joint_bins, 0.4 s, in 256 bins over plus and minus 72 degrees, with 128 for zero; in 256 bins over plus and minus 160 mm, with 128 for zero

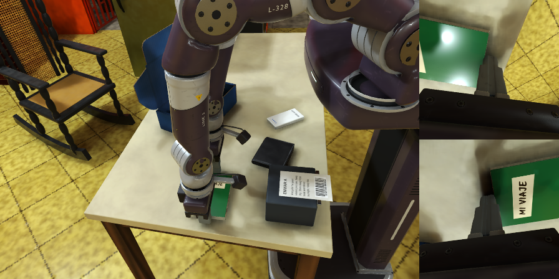R joints -41 68 8 83 6 20 41, 393 112 17, 0 4 -100, 8 100 4, 0. L joints 15 53 26 94 22 7 -42, 406 270 18, 1 -4 -100, 9 100 -4, 0. Torso joints 775. Base. Camera 291 681 634, 14 -74 -66, -99 -9 -11

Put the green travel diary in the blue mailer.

127 125 128 130 128 129 129 14 127 125 127 131 127 128 130 0 128 128 128 128
